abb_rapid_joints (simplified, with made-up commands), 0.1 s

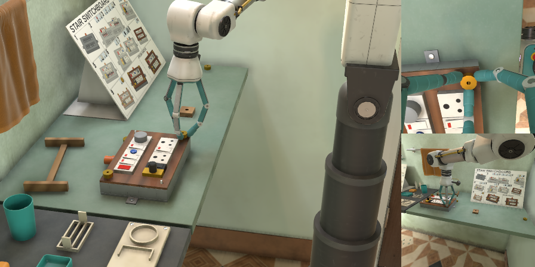R joints 45 56 -81 125 52 -76 -75, 413 -188 55, 4 8 -100, -82 57 1, 17, tips 0 -14 198, 14 8 199, -12 8 199. Torso joints 520. Base. Camera 88 1057 779, 19 -85 -49, -98 -21 -1
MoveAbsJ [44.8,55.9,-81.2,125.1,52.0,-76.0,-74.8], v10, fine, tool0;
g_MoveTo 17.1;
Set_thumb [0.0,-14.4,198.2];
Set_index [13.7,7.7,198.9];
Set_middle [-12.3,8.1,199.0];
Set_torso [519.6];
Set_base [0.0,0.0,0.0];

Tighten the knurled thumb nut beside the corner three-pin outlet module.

MoveAbsJ [41.3,55.5,-76.9,125.3,51.4,-77.8,-41.4], v200, fine, tool0;
g_MoveTo 2.2;
Set_thumb [0.0,-1.4,194.0];
Set_index [-7.0,-2.8,191.0];
Set_middle [5.9,-4.7,191.0];
Set_torso [518.2];
Set_base [0.0,-0.1,0.0];
